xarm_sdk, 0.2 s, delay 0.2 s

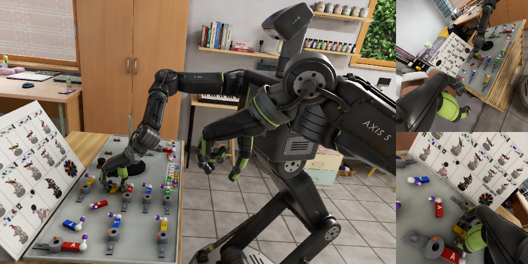R 555 -58 21, 0 0 -100, 96 -29 0, 22, tips 15 27 125, 24 64 125, 6 64 125, -10 40 66, -22 39 60. L 364 328 310, 0 0 -100, -70 71 -1, 31, tips 15 -24 125, 24 -70 126, 6 -70 125, -10 -40 66, -21 -39 59. Base. Camera 558 697 547, -32 -87 -37, -95 30 11
right.set_servo_cartesian([554.9, -58.2, 21.0, -180.0, 0.0, 73.1])
right.set_gripper_position(195)
right.move_thumb(14.7, 27.2, 124.7)
right.move_index(23.6, 64.4, 125.2)
right.move_middle(6.1, 63.9, 125.4)
right.move_ring(-9.8, 40.2, 66.0)
right.move_little(-21.6, 39.1, 59.8)
left.set_servo_cartesian([363.6, 327.5, 310.3, -179.7, 0.1, -135.2])
left.set_gripper_position(274)
left.move_thumb(14.7, -23.8, 124.8)
left.move_index(23.6, -69.9, 125.7)
left.move_middle(6.4, -69.7, 125.2)
left.move_ring(-9.8, -40.0, 65.7)
left.move_little(-21.2, -39.4, 59.2)
base.move(0.0, 0.0, 0.0)

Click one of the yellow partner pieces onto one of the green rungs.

right.set_servo_cartesian([554.3, -59.0, 18.9, -180.0, 0.1, 73.0])
right.set_gripper_position(1)
right.move_thumb(15.3, 34.9, 124.0)
right.move_index(23.6, 57.6, 125.3)
right.move_middle(6.1, 56.5, 125.5)
right.move_ring(-9.9, 41.0, 66.0)
right.move_little(-21.4, 39.1, 59.9)
left.set_servo_cartesian([364.0, 327.5, 310.1, -179.7, 0.0, -135.2])
left.move_thumb(14.8, -23.9, 124.8)
left.move_index(24.2, -69.6, 125.4)
left.move_middle(6.4, -70.5, 125.3)
left.move_ring(-9.9, -39.9, 65.7)
left.move_little(-21.7, -39.4, 58.4)
